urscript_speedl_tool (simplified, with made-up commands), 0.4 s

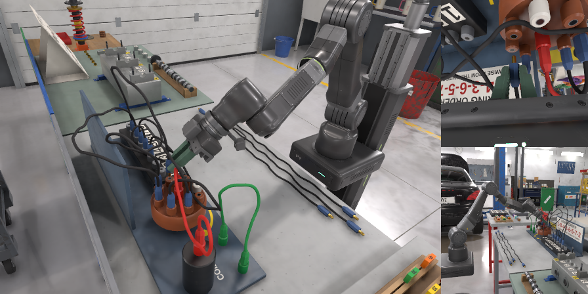R -85 438 554, -69 70 -20, 30 2 -95, 14. Base. Camera 590, 4 57 82, 100 -6 0

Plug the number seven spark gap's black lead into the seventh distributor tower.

speedl(in_tool([-0.001, -0.003, 0.001, 0.00, 0.00, 0.00]), a=5)
rq_move(254)
set_base([0.000, 0.000, 0.000])
